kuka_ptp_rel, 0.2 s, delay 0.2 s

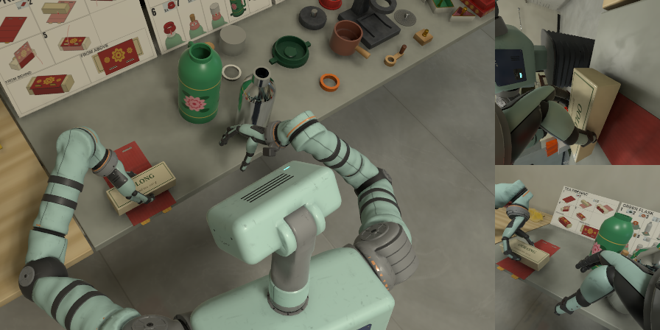R joints 53 42 -13 130 92 -109 95, 496 -91 133, -10 49 -86, 98 20 0, 71, tips 13 -1 106, 18 81 106, 3 84 105. L joints 66 44 -31 82 152 -127 -91, 539 131 41, 20 -56 -80, 98 19 10, 54, tips 13 -8 105, 18 -75 106, 3 -74 105. Torso joints 121. Base. Camera -34 240 1150, 42 -30 -86, -41 -91 11

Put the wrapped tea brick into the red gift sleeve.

R: GRIP(64.5)
R: SET_thumb({thumb_x 0.0, thumb_y -4.0, thumb_z -0.9})
R: SET_index({index_x 0.1, index_y 1.8, index_z -0.3})
L: GRIP(38.9)
L: SET_thumb({thumb_x -0.4, thumb_y 1.2, thumb_z 0.2})
